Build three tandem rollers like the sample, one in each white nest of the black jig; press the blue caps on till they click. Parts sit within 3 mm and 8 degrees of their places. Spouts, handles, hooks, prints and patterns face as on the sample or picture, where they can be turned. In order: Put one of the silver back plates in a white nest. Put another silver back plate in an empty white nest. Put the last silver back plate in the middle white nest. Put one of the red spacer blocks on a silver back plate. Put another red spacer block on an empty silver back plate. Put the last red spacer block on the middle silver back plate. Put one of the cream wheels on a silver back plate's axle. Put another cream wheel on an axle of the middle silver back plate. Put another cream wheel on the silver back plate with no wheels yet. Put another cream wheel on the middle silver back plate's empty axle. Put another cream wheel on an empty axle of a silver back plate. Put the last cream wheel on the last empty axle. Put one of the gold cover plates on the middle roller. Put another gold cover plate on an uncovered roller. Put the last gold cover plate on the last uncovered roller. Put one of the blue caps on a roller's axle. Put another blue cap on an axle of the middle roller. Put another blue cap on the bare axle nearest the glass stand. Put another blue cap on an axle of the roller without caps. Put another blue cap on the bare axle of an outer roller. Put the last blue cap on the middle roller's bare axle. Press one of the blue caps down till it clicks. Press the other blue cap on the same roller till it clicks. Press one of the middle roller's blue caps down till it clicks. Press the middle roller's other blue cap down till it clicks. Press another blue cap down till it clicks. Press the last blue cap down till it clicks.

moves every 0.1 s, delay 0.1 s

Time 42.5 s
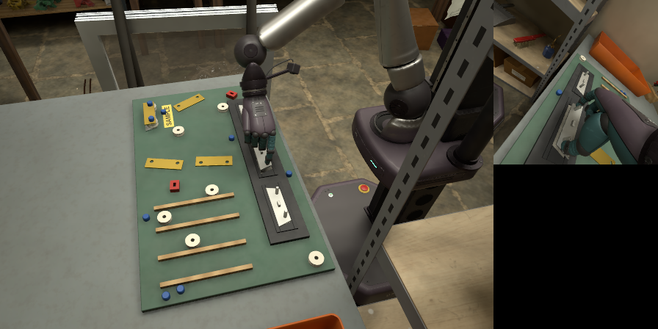C548 R513670413499600500521500402049t514504624i515590625m506545562r490543556l478542551e575578471

hold
hold
R501500500499500501500
R501502500498500506500
R502504500497500512500
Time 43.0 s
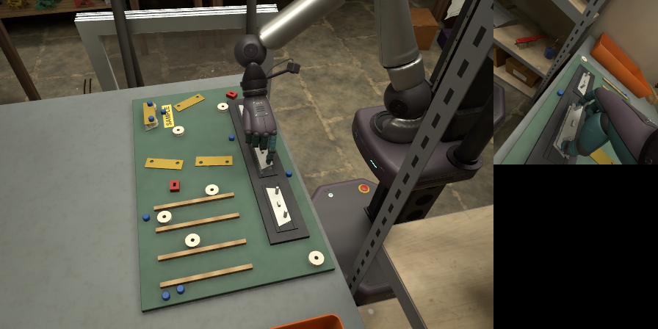C548 R513670413499600500522500402049t514504624i515590625m506545562r490543556l478542551e575578472

R502505500497500513500
R502506500498500510500
R502505500
R502504501
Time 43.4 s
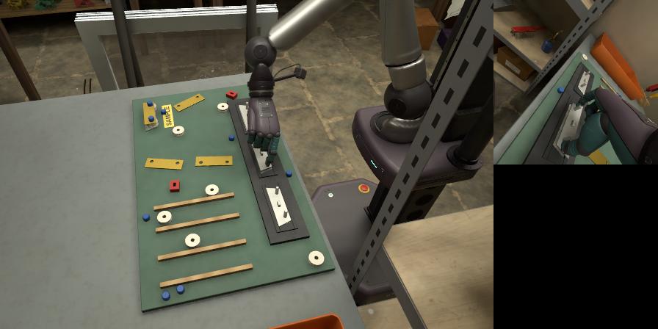C548 R513672413487599497522500402049t514504624i515590625m506545562r490543556l478542551e579576472

R503502501
R503501501
R503500501500500499500
R502500501501500497500
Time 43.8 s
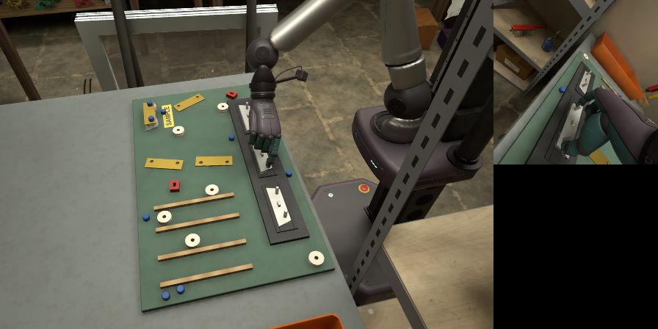C548 R514673413486599497522500402049t514504624i515590625m506545562r490543556l478542551e580576473

R501500500501500494500
R499501500502500492500t502509500
R498502500502500491500
R497503500502500491500
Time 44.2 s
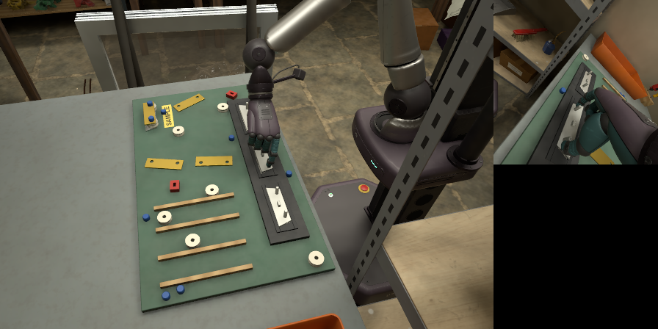C548 R514673413492600498522500402049t515503624i515590625m506545562r490543556l478542551e578577472

R498503500502500493500
R499503500501500496500
hold
R501502500
